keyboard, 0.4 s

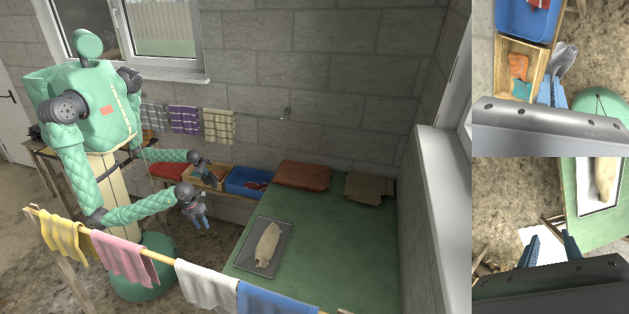R -215 998 989, 30 95 -12, 88 -32 -34, 41. L -263 1126 1614, 27 89 36, -32 44 -84, 4. Base. Camera 1974, -3 53 85, 100 6 0

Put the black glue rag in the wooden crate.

L> a48 f3 w74 i3 x2
